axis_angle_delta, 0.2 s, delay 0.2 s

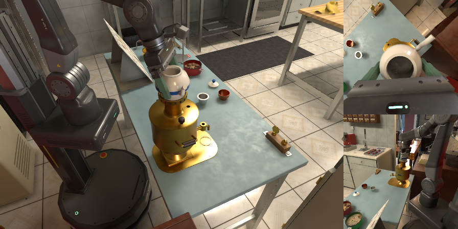R 472 -87 342, 32 -5 -95, -14 -99 0, 105. Camera 567 -629 722, -14 72 -68, 99 15 -4

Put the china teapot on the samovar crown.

position: 0.0 0.0 -0.9; gripper: 9.4
